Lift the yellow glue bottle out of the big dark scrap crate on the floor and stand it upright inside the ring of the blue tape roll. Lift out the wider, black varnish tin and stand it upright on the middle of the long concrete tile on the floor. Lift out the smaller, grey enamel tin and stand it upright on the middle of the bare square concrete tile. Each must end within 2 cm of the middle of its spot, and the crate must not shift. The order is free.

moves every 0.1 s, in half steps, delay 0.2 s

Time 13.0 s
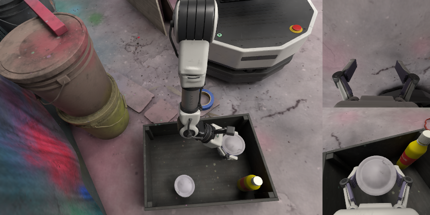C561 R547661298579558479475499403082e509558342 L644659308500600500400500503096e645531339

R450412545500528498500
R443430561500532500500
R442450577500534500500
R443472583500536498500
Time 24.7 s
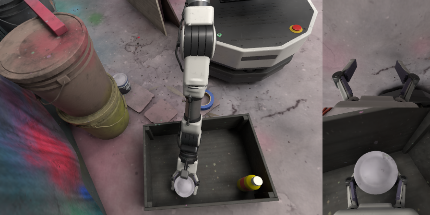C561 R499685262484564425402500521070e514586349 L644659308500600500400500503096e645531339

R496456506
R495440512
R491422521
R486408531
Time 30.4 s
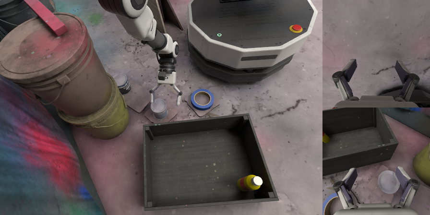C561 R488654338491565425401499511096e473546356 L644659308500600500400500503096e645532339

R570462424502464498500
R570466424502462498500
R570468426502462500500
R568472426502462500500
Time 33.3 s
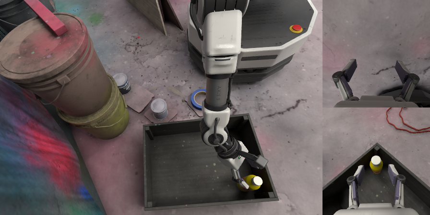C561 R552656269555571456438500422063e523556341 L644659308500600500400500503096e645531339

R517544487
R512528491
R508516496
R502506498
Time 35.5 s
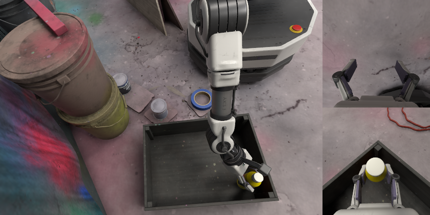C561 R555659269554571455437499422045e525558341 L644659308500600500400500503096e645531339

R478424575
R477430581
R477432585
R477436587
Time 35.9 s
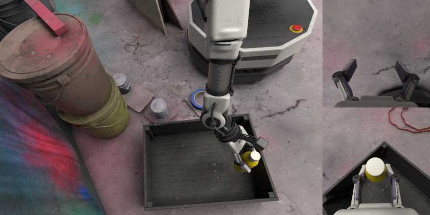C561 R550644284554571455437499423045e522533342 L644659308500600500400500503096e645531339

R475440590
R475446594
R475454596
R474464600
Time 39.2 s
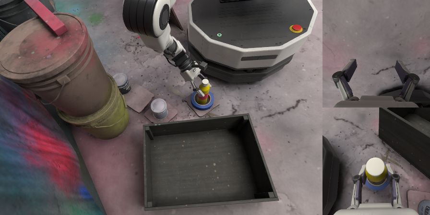C561 R529667363555571456438500421045e483561351 L644659308500600500400500503096e645531339

hold
R500500500500500500540
R500500500500500500540
R500498500500500500540
R500498502500500500524
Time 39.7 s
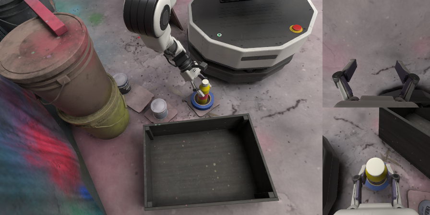C561 R529667363555571456438500421060e483561351 L644659308500600500400500503096e645532339

hold
hold
hold
hold
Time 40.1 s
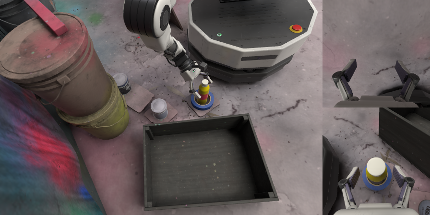C561 R529667363555571456438500421088e483561351 L644659308500600500400500503096e645532339

R498494500
R496486504
R488470509
R481452513
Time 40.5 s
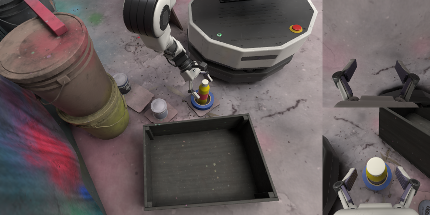C561 R528666363555571456438500422096e482560351 L644659308500600500400500503096e645532339

R473434520
R467418526
R469412524
R477414517
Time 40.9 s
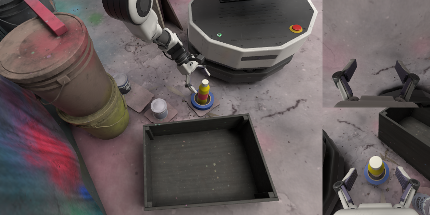C561 R524655367555571456438500422096e462548363 L644659308500600500400500503096e645532339

R489424511
R496436504
R500452502
R502466502
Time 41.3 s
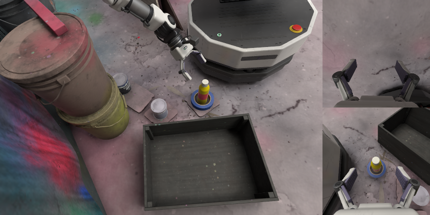C561 R519638370555571456438500422096e440537392 L644659308500600500400500503096e645532339

R502480502
hold
hold
hold
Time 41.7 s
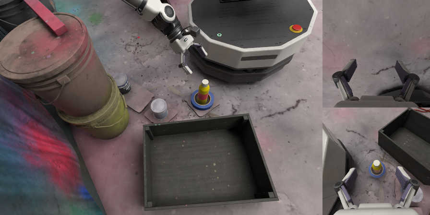C561 R520632370555571456438500421096e436537401 L644659308500600500400500503096e645532339

hold
hold
hold
hold
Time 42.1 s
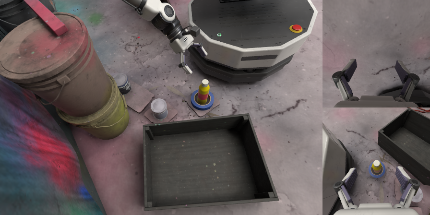C561 R520632370555571456438500421096e436537401 L644659308500600500400500503096e645532339

hold
hold
hold
hold
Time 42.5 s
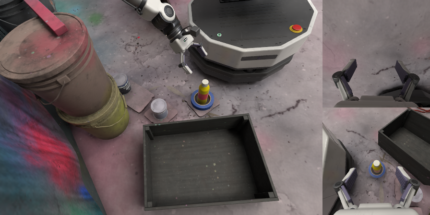C561 R520632370555571456438500421096e436537401 L644659308500600500400500503096e645532339

done
